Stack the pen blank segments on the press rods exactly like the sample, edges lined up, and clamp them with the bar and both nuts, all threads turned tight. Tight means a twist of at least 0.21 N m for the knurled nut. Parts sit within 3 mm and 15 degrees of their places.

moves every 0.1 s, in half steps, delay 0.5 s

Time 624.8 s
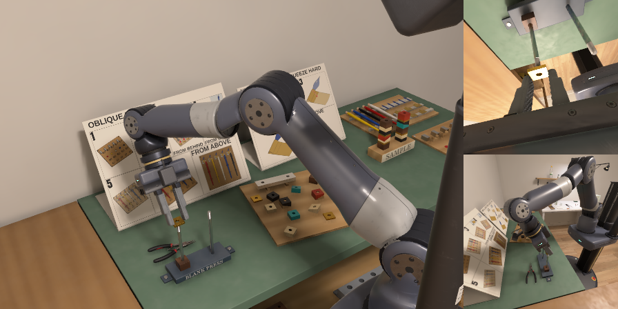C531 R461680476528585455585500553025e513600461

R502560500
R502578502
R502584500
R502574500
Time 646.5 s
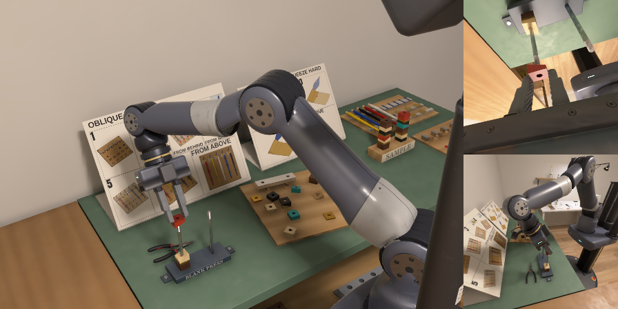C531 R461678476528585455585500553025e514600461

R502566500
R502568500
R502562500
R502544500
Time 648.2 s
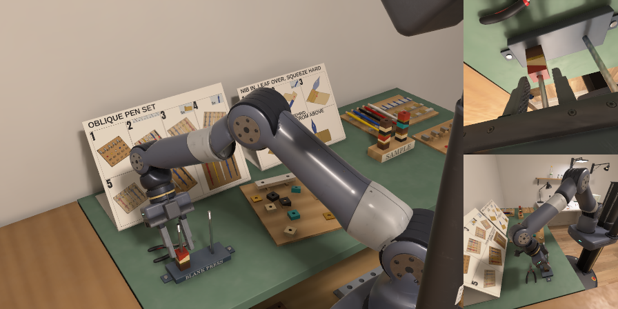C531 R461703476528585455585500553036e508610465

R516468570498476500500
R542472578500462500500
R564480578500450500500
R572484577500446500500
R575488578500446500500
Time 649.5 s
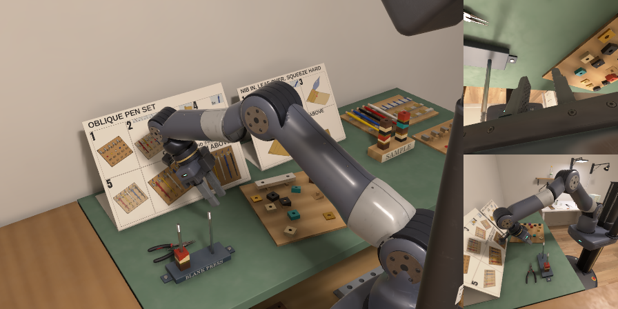C531 R486694518551585488522500598033e516610475

R548522557502460500500
R533514539502472500500
R518506519
R507502505500496500500
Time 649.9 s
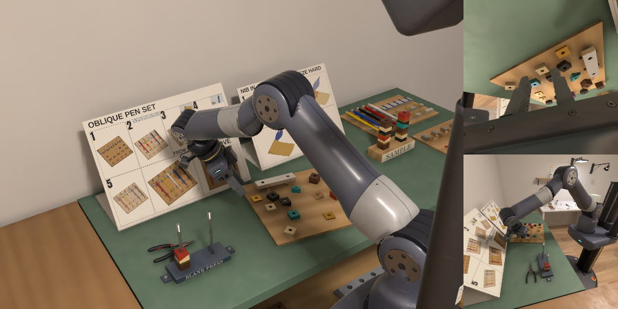C531 R499699533552585506487500599033e520607477

hold
hold
hold
hold
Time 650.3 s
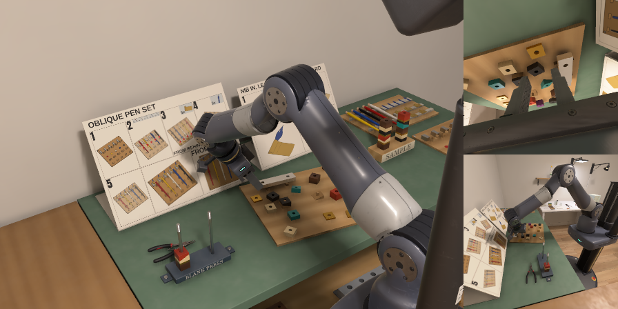C531 R508703545549585520462500593033e525605481

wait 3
R502514500500498500500
R502528500
R504540499
R504544499
R502536500
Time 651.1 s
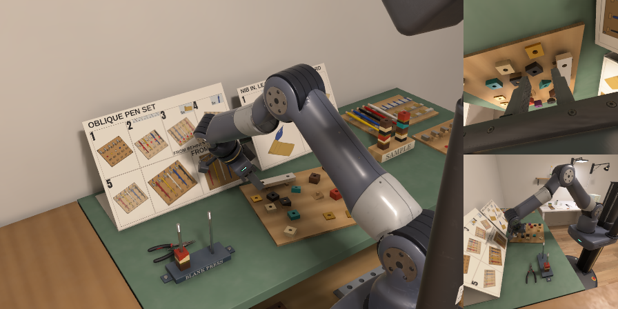C531 R508703545549585520462500592033e525605481

R502522498
hold
hold
hold
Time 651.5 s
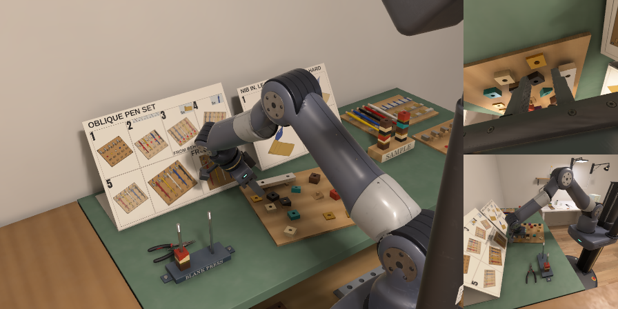C531 R508712545549585520461501592033e524609483

R502500500500500502467
hold
R502498500
hold
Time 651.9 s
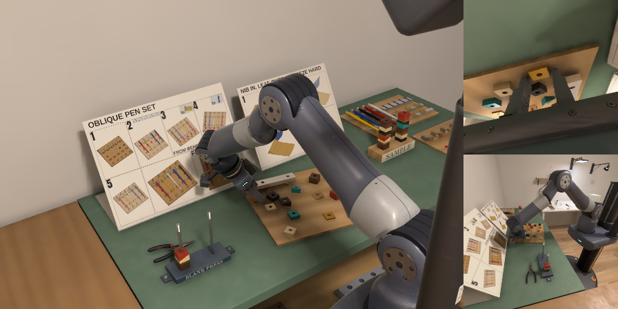C531 R508715545549585520461501592033e523611483

hold
hold
hold
hold
R502478498
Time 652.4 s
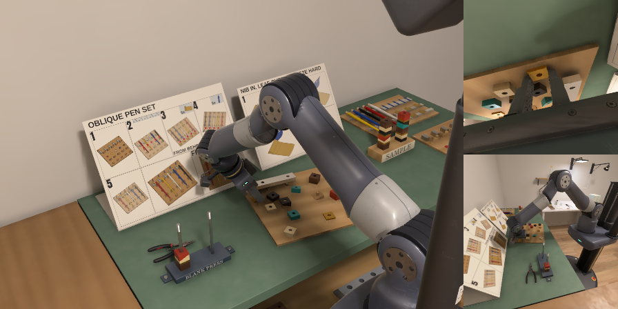C531 R508715545549585521461500592025e523611483

R499458494500502500500
R485444474500514500500
R471438452500528500500
R460440436500538500500
R454448425500544498500
R452454421500546498500
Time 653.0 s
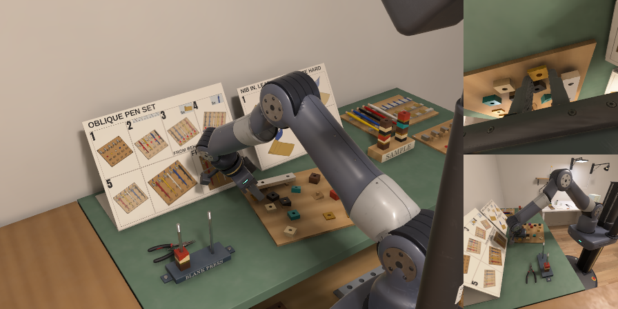C531 R508710545549585520461500592025e524608482

R452454421500546500500
R451454419500546500500
R452454421498546500500
R450454421498548500500
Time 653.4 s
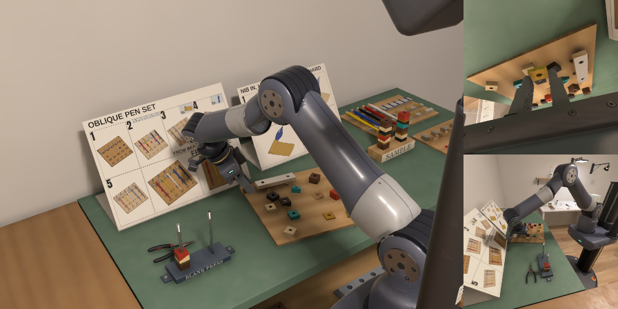C531 R499698532553585507487500599025e521604476

R448454422500548500500
R448456422500546500500
R447458420498548502500
R445464418498550502500
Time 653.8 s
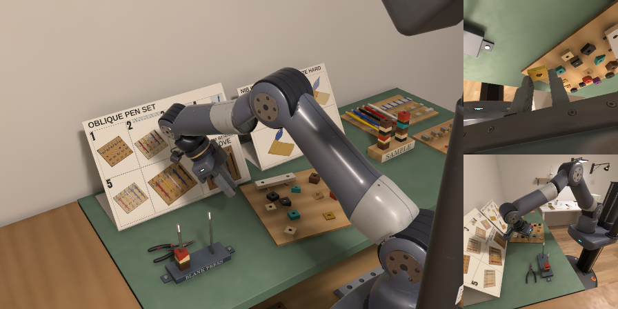C531 R490689516553585492517499599025e519603472

R443472417500550500500
R443486417500550500500
R446502424500548502500
R464518447498532502500
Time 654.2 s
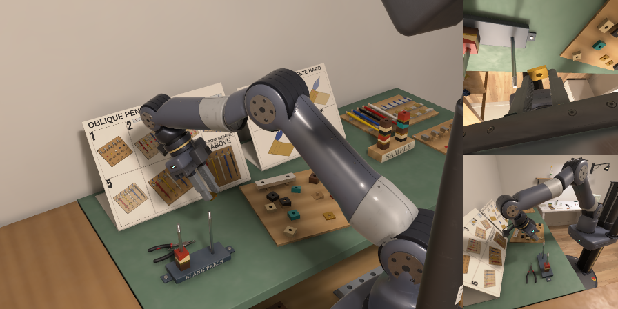C531 R478679499546585474550499587025e516602468

R483528474498516500500
R495522493
hold
hold
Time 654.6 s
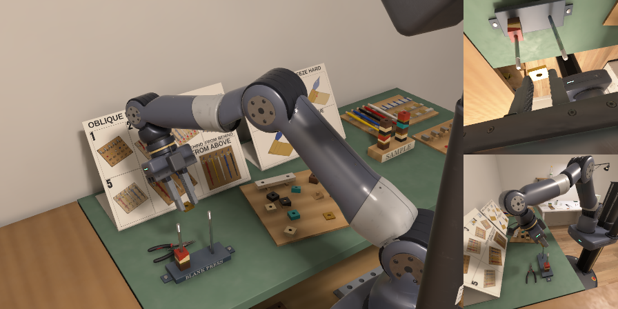C531 R465675481534585459578499563025e515599463

R504498499
hold
R504502499
R504504499
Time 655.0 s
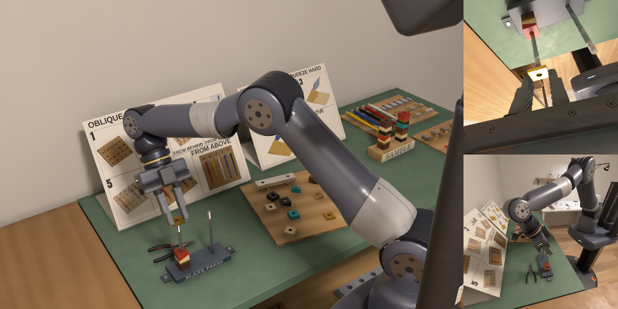C531 R461679476529585455585499553025e513600461

R504508499
R504514499
R502530500
R502546502
R502566502
R502580500
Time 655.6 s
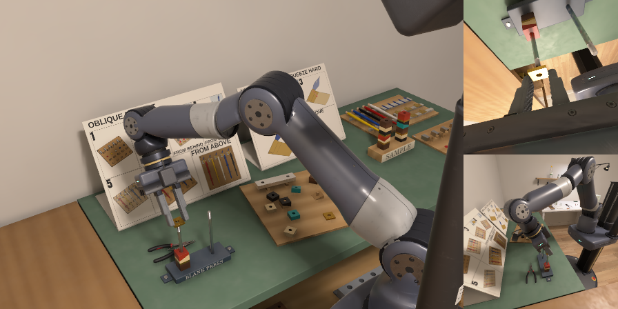C531 R461680476529585455585500553025e513600461

R502564500
R502538500
R502516500
hold
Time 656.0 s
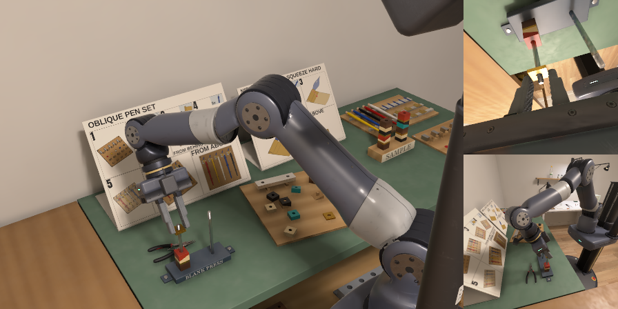C531 R461688476529585455585500553025e511605463

hold
R502500500500500502511
hold
hold
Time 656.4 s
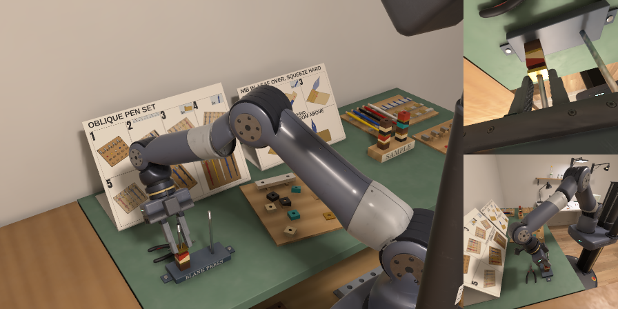C531 R461700476529585455585500553025e508609464

hold
hold
hold
R496492511
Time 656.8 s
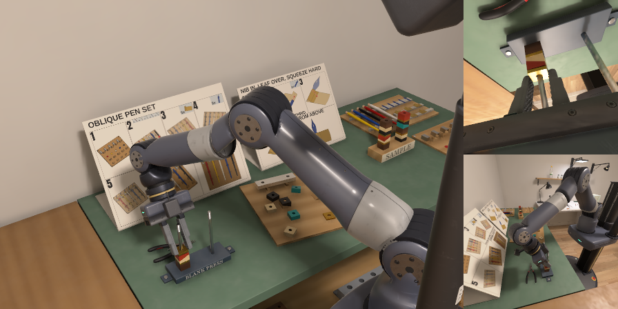C531 R461701476528585455585500553033e508609464

R488486524
R485486533
R490486536
R521492549
R551498562500498500500
R571502569500496500500
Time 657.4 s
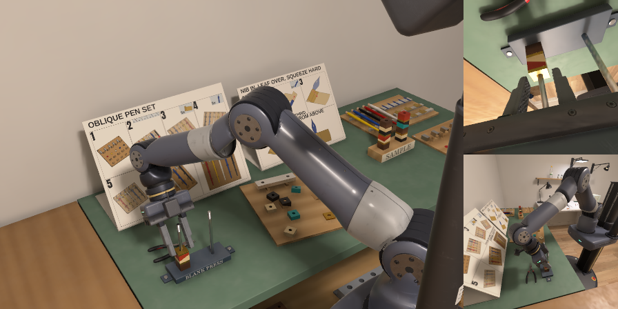C531 R461701477528585455585500553036e508609465

R575504570500496500500
R577506572500496500500
R580506573500494500500
R580504573
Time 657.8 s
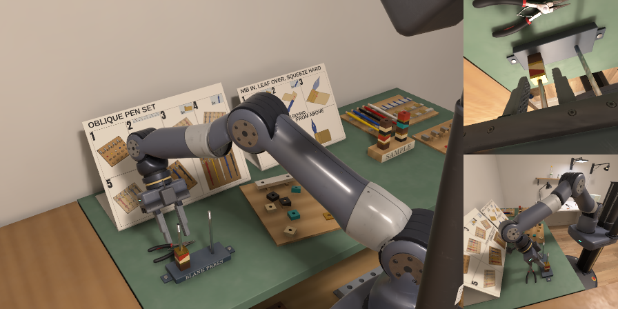C531 R462699488528585455584500554036e510613471

R577504572502496500500
R577506572502494500500
R578506574500494498500
R578504574500496498500
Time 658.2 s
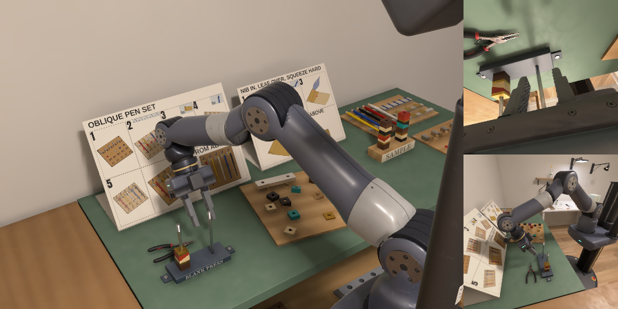C531 R475700501529585456583500556036e516612477

R575504572502496500500
R577506572502496500500
R572504567500496500500
R560504553500496500500
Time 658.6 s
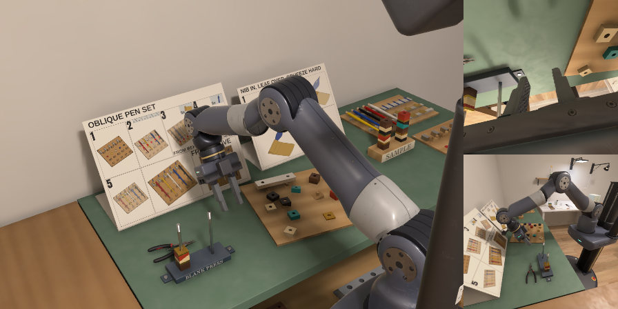C531 R492701518531585457581500559036e524612485

R543502539
R524500520
hold
hold
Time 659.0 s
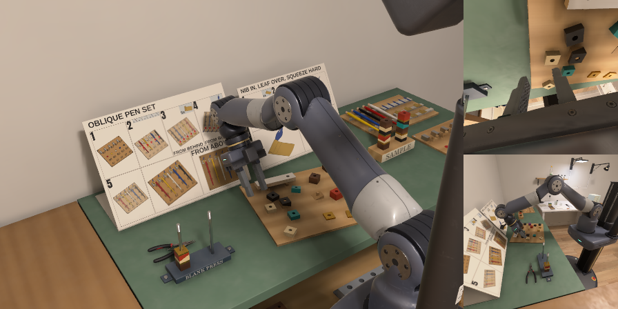C531 R511703536533585458579500561036e533619496

hold
R502500500500498500500
R502502500
R502512498
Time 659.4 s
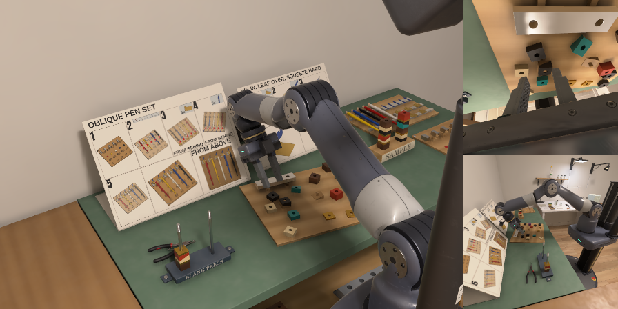C531 R519703544533585458578500562036e536621498

R502526498
R502540498
R502544498
R500534498
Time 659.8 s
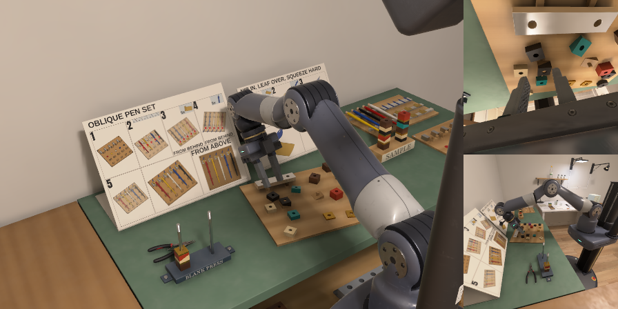C531 R519703544533585459578500563036e536621498

R500520498
R502508500
hold
hold
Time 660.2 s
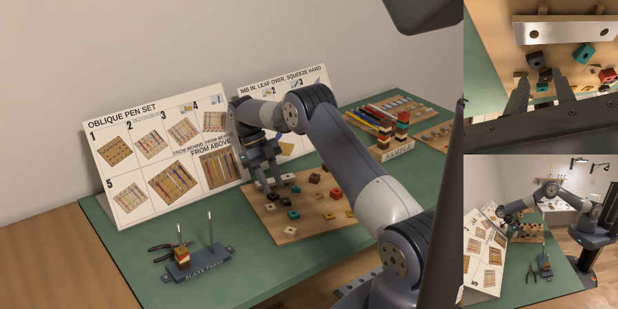C531 R519710544534585459577500563036e535625500

R500498498500500500464
hold
hold
hold
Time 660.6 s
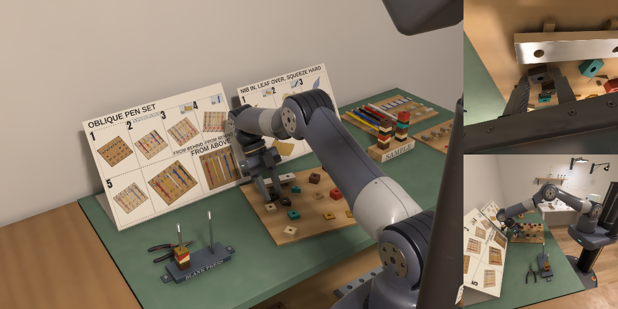C531 R519714544534585459578500563036e535627500

hold
hold
R502480500
R499460496
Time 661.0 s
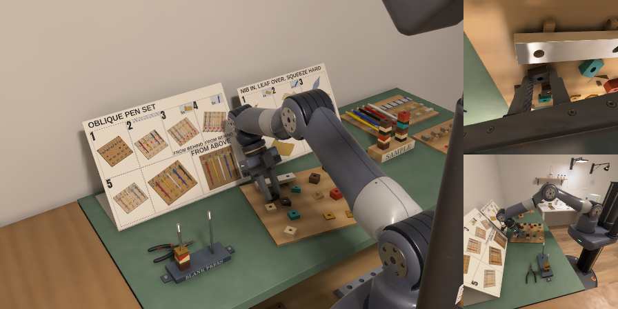C531 R519714544534585459578500563025e535627500

R484444478
R466440457500502500500
R451444441500504500500
R446452434500504500500
R444458433500504500500
R443458431
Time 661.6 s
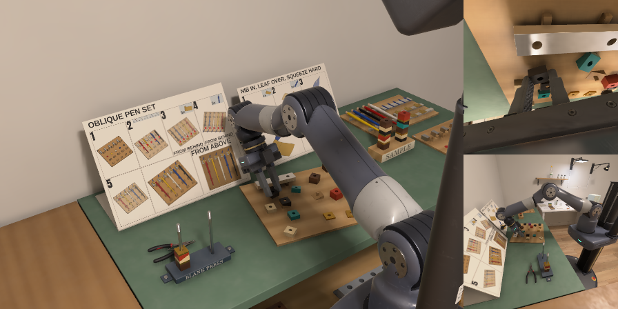C531 R518709543533585459578500563025e535622498

R443458431498504500500
R443458431498504500500
R444460433500504500500
R444458433500504500500
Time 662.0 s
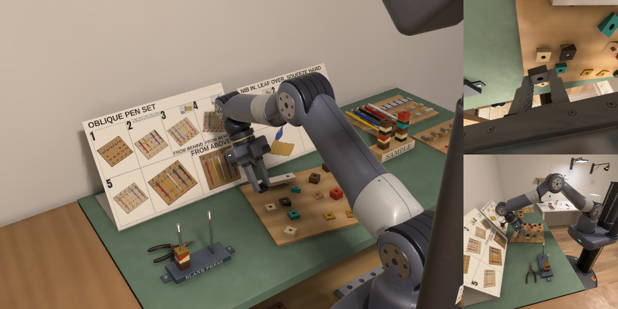C531 R509699532533585459579499562025e532613491

R444458433498504500500
R444458433498504502500
R444460433500504502500
R443464429500504500500
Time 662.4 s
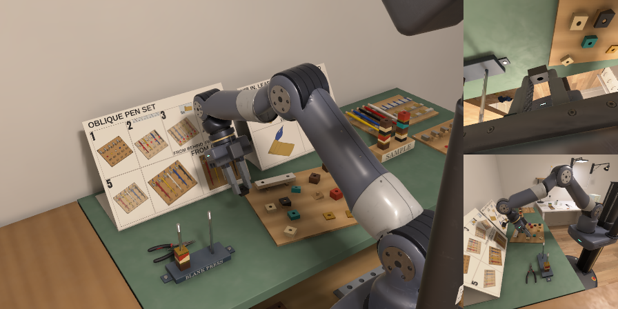C531 R496690517532585457580500560025e527605482

R441472429500504500500
R439478429500504500500
R441490429498504500500
R446506434498504500500
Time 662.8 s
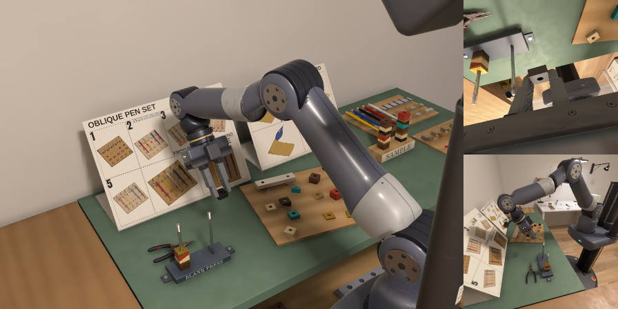C531 R483681502531585457582500557025e523600473

R464520456
R484526478500502502500
R499518494
hold
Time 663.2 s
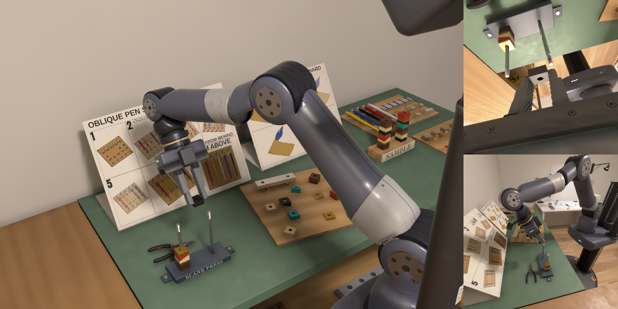C531 R470674486530585456584499555025e518598465

hold
hold
hold
hold
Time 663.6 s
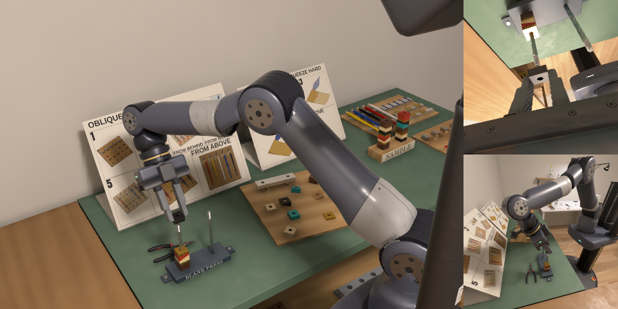C531 R461679476529585455585499553025e513600461

hold
R504498501
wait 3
R502502498
R502504498
R502508500
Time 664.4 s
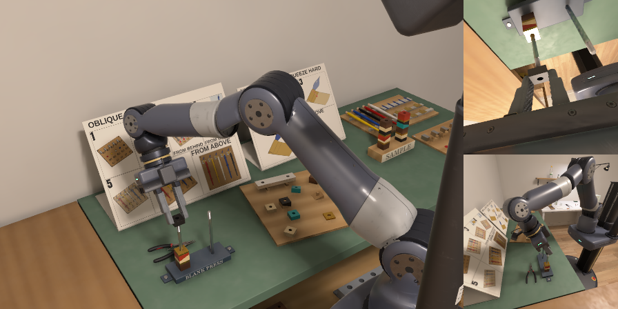C531 R461679476528585455585500553025e513600461

R502514500
R504528499
R504544499
R502562500
R502574500
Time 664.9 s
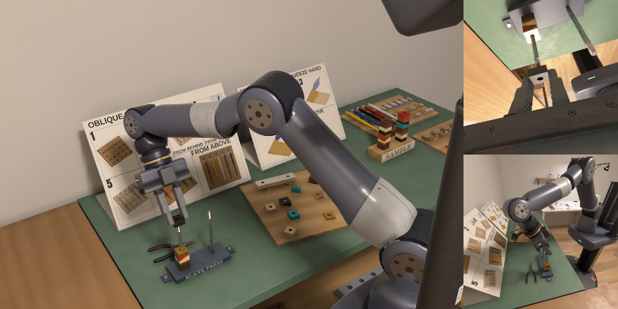C531 R461680476528585455585500553025e513601462

R502560500
R502536500
R502514500
hold
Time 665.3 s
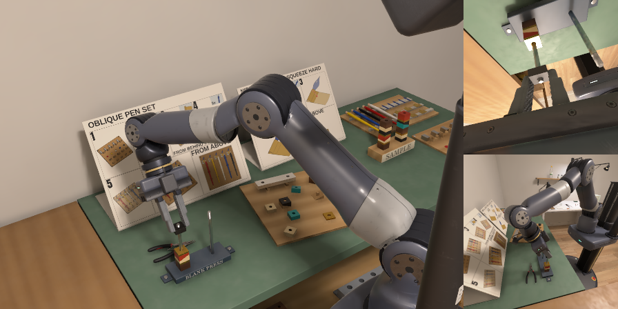C531 R461688476528585455585500553025e511604463

hold
R502500500500500500511
hold
hold
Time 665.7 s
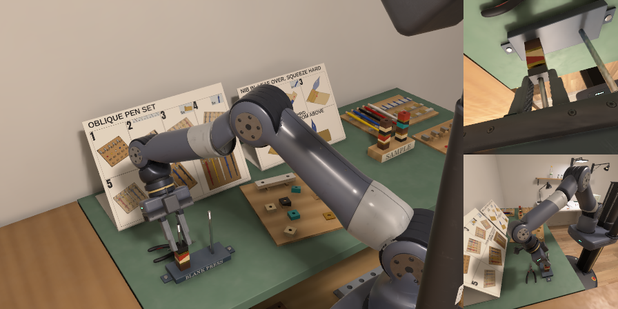C531 R461699476529585455585500553025e509608464

R504498499500500502500
hold
hold
hold
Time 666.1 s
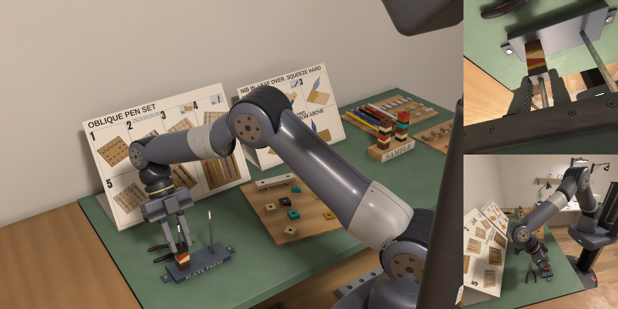C531 R461700476529585455585499553032e508609464

R494484513
R487468531
R497458551500496500500
R514458569500490500500
R545472571500484500500
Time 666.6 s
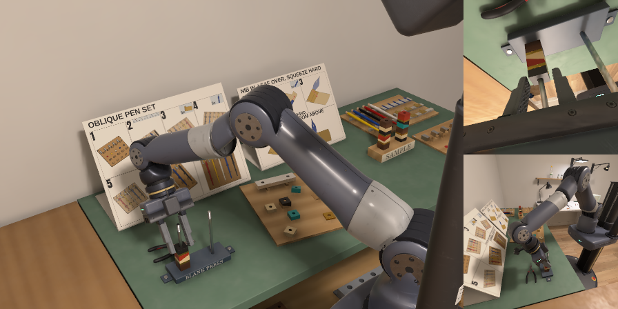C531 R461700476528585455585500553036e509608464

R574490566500478500500
R588498564500476500500
R588500560500478500500
R592506553500478500500
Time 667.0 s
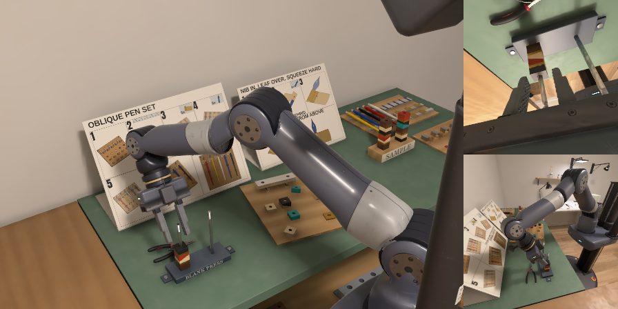C531 R460693485529585456584500555036e509611468

R599510542500476500500
R602516525502478500500
R602522513502480498500
R602526501500480498500
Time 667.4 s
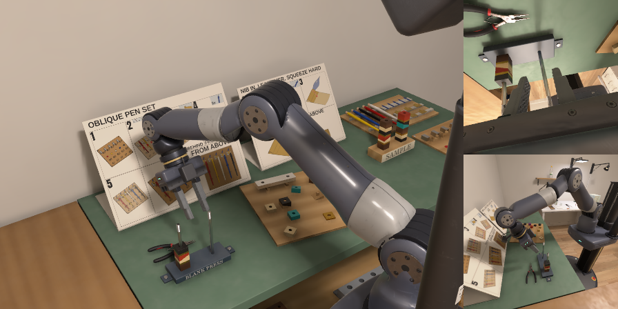C531 R473691498535585460575500566036e514609473

R600528493500480500500
R600528489502482500500
R595526487502484500500
R576520491500488500500
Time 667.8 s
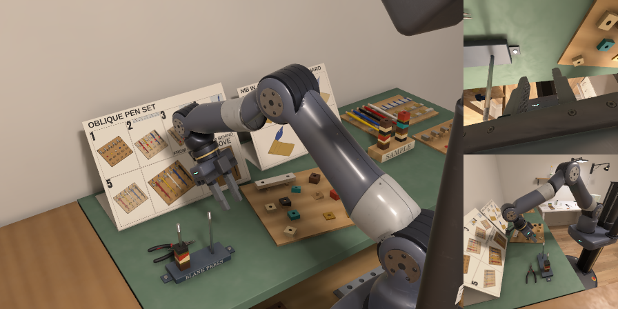C531 R494693508541585466563500578036e523602475

R556514492500490500500
R528508495
R510502498
hold
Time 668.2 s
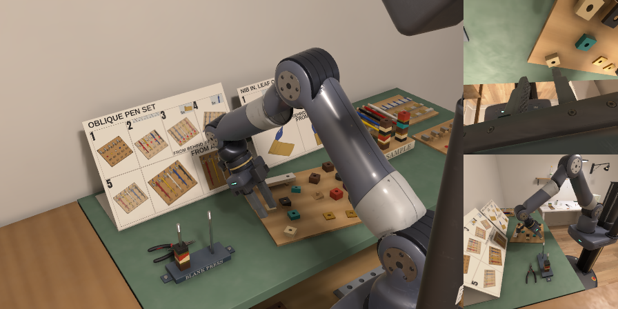C531 R518701507546585474550500587036e533593474

hold
hold
hold
R500500498
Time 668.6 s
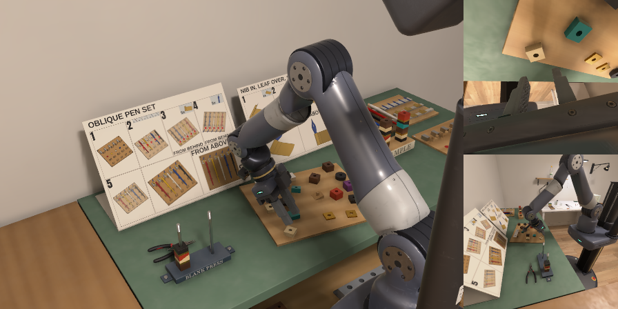C531 R528703506547585476545500589036e536591474

hold
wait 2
R500512500
R500528500500502500500
R500540500
